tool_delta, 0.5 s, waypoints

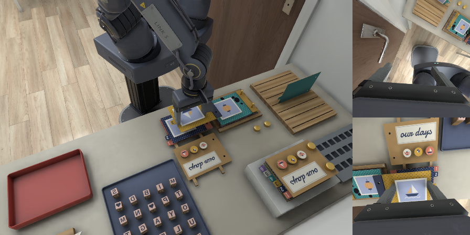R 51 589 437, 0 100 0, -91 0 -42, 83. L 300 312 882, 0 100 0, -70 0 -71, 110. Base. Camera 668, 0 81 59, 100 -1 0

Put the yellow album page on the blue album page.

R499532542499500500490 L500500500500500500500 B500500500
